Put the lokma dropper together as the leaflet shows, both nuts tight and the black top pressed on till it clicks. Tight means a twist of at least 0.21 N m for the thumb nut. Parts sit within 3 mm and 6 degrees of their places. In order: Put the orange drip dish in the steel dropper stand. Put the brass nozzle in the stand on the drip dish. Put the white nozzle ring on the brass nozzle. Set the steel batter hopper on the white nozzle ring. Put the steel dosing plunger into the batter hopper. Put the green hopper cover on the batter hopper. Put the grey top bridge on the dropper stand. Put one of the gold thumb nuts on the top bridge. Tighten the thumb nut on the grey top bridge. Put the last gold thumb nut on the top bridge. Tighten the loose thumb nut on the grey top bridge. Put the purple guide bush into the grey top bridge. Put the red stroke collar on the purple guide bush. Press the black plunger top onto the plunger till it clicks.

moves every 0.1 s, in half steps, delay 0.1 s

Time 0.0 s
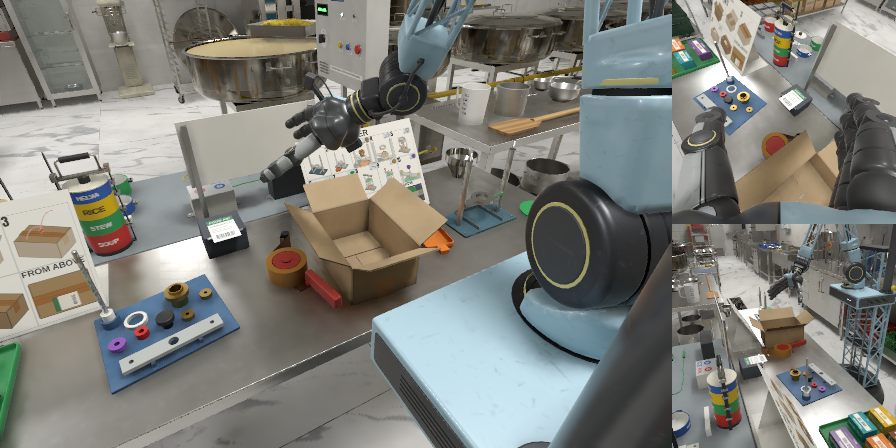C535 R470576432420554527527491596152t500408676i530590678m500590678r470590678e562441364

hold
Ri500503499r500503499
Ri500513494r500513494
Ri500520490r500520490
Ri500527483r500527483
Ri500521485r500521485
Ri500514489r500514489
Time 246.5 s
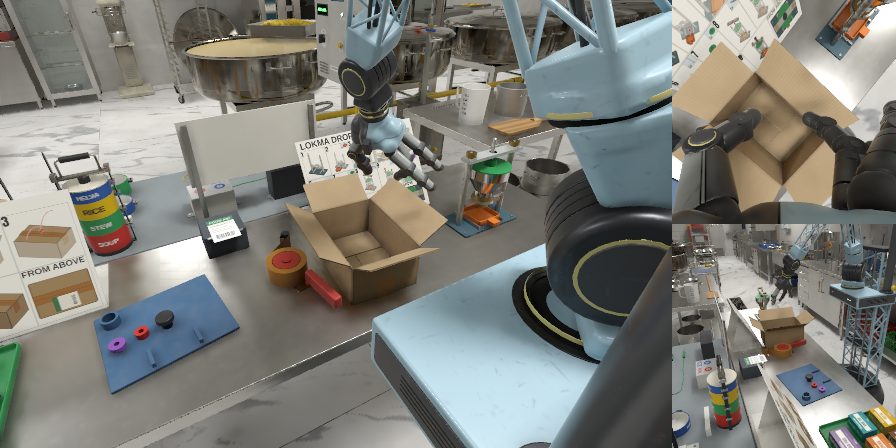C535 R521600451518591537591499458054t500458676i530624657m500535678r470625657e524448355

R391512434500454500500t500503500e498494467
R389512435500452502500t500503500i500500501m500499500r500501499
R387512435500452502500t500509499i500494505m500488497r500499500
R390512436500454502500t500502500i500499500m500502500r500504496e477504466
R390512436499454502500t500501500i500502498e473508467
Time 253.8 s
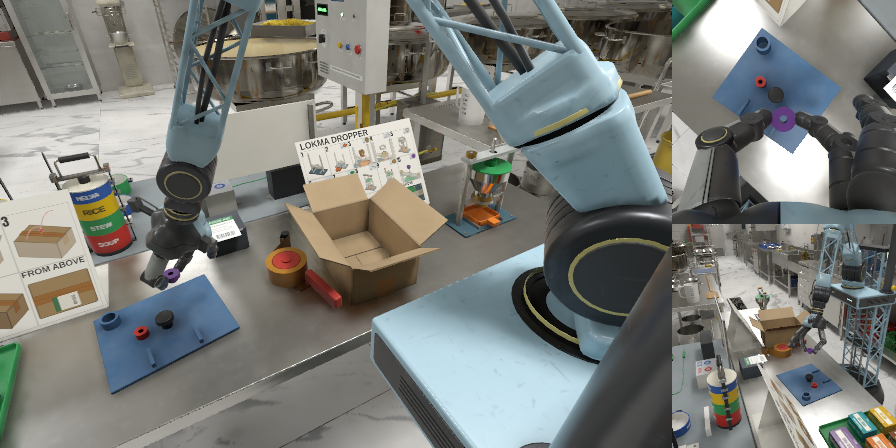C535 R411624395460590516538500593028t500473676i530597675m500523677r470597675e498464362

R606442554501528498500t500510497e578448483
R609446558501530498500
R610452562500532498500
R609458560500534498500
R612464561501534498500
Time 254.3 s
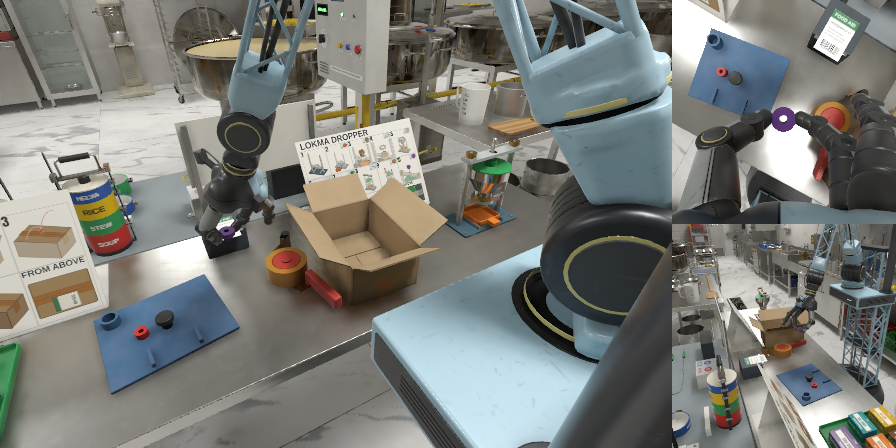C535 R443608412467590527564500577027t500473676i530595676m500523677r470595676e522449356

R614472561501534498500
R616476562500534498500
R617482564500534498500
R617484564501534498500
R616484562501534498500e536488497
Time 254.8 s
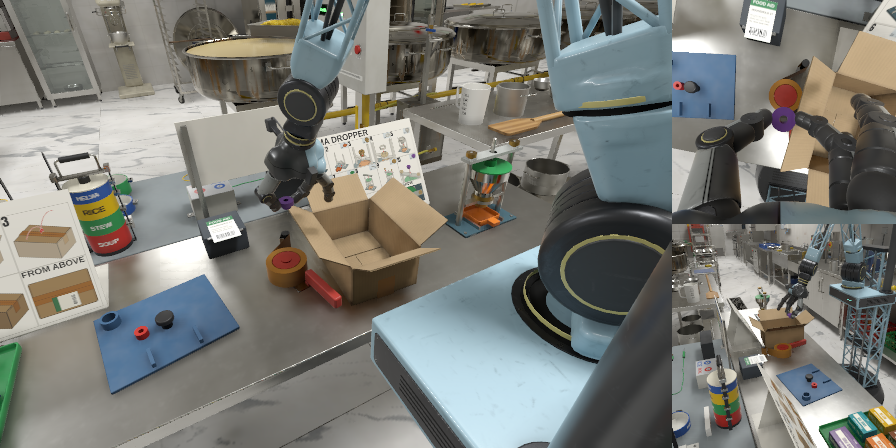C535 R474601428477591536584500554027t500473676i530595676m500523677r470595676e535443352

R616484562500534498500e538490505
R619484565500534498500t500508498i500499500m500489497e532492504
R615484564501532498500t500509497m500487496e528494505
R614486563501534498500e527496508
R617486564500534498500m500486495e523498511
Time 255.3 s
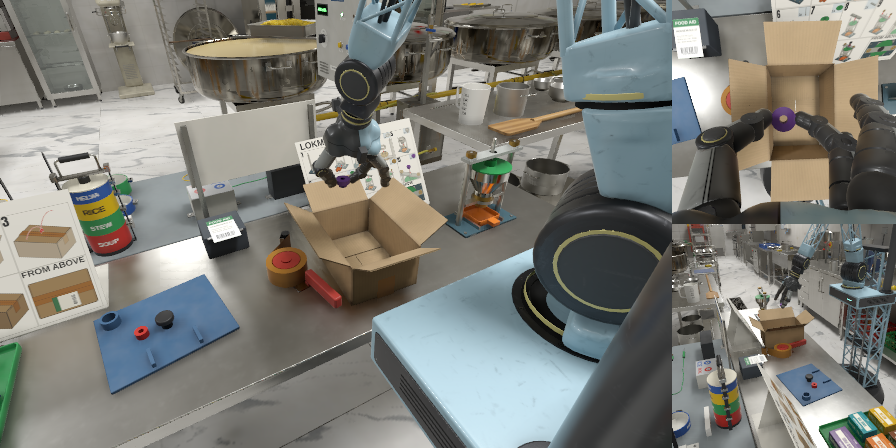C535 R506597444489591541597500526027t500473675i530594676m500523677r470595676e545441354

R617484564500534498500e519500512
R615484564501534498500e518500516
R615484564501532498500e515502521
R617484564500532498500
R617484564500534498500
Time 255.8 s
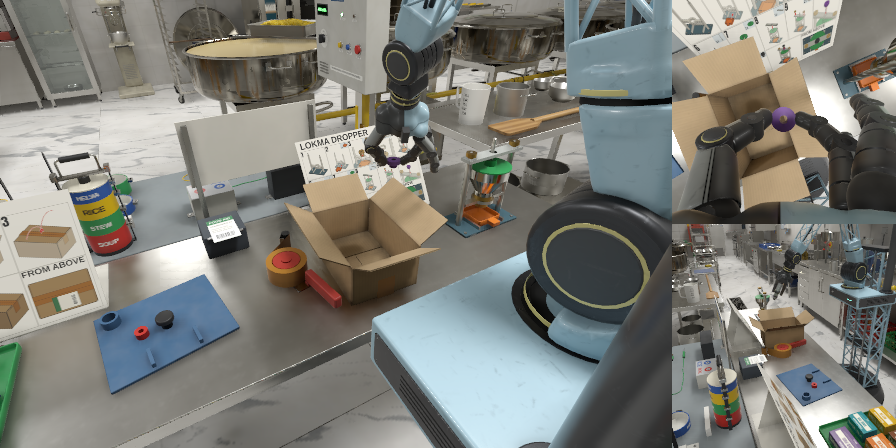C535 R534593459501591542600500499027t500473675i530594676m500523677r470595676e550441358

R615484564501534498500t500508498m500488497
R615484564501534498500t500509498m500487496
R615486564500534498500m500486495
R617486564500532498500t500509497
R615486564501532498500e512518549
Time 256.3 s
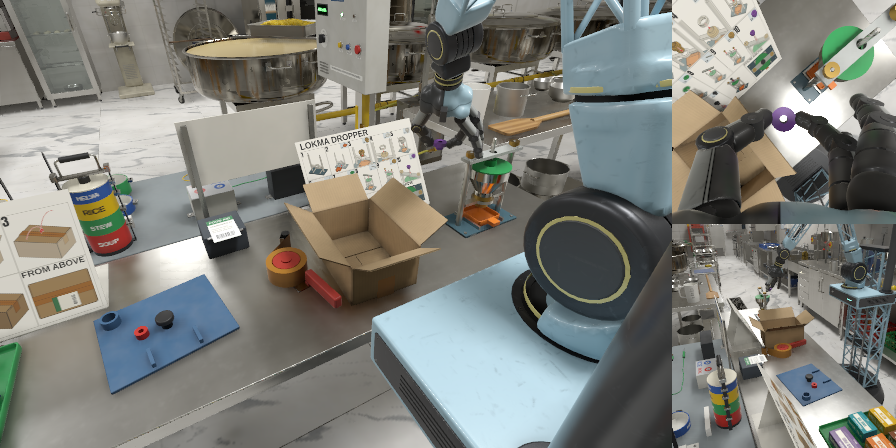C535 R569589477515591538594499465027t500473676i530594676m500523677r470595676e554444370

R615484564501534498500m500488496
R615484564502534500500m500486496
R607486560502530500500
R597488552501526498500t500508498m500488497r500499501
R574496540501522498500t500507498m500489497
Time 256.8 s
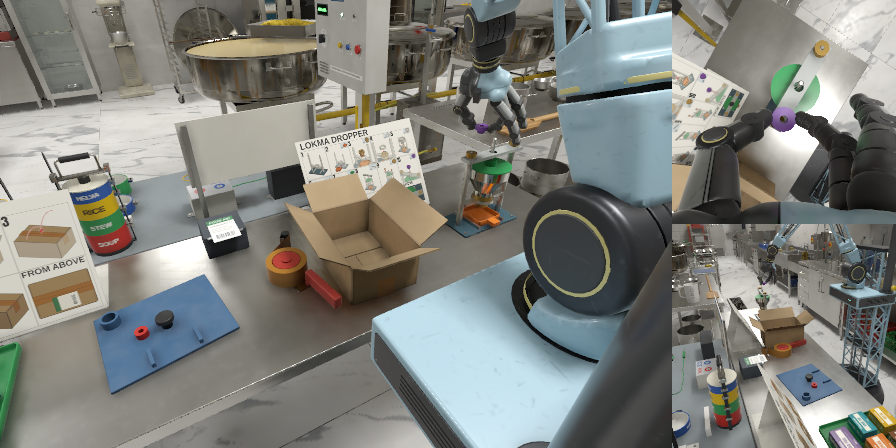C535 R599585493526591532580499439027t500473676i530594676m500523678r470595676e558450384

R548506527500516498500t500505498m500491497
R526514514t500507498m500489496
R512518505502502500500t500504499i500501500m500494498r500501499
R502516501i500504498r500504498
R498510500i500505498r500506497
